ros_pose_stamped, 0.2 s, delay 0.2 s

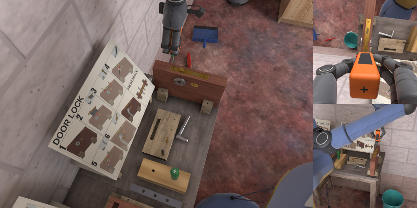R 675 -300 1151, 1 0 -100, -36 93 -1, 35, tips 0 -29 176, 15 29 177, -15 29 177. Base. Camera 355 164 1769, 32 -34 -89, -79 -62 -5
pose: {position: {x: 0.6754, y: -0.2995, z: 1.1509}, orientation: {x: -0.185, y: 0.983, z: -0.002, w: 0.004}}
gripper: {position: 0.0355}
thumb: {thumb_x: 0.0000, thumb_y: -0.0293, thumb_z: 0.1765}
index: {index_x: 0.0152, index_y: 0.0285, index_z: 0.1771}
middle: {middle_x: -0.0152, middle_y: 0.0288, middle_z: 0.1772}
base: {forward: 0.0000, left: 0.0000, turn_left: 0.000}

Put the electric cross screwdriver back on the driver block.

pose: {position: {x: 0.6589, y: -0.2657, z: 1.1661}, orientation: {x: -0.191, y: 0.981, z: -0.001, w: 0.004}}
gripper: {position: 0.0206}
thumb: {thumb_x: 0.0000, thumb_y: 0.0006, thumb_z: 0.1648}
index: {index_x: 0.0152, index_y: 0.0062, index_z: 0.1699}
middle: {middle_x: -0.0152, middle_y: 0.0034, middle_z: 0.1678}
